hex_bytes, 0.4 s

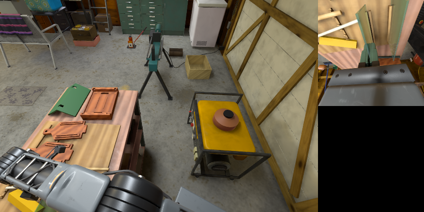R -365 557 121, -1 100 -5, 100 0 -7, 2. Base. Head 28 48. Camera 1556, 0 74 67, 100 0 0

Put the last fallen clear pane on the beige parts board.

7F981482D7F18017F2FF3800800800800800
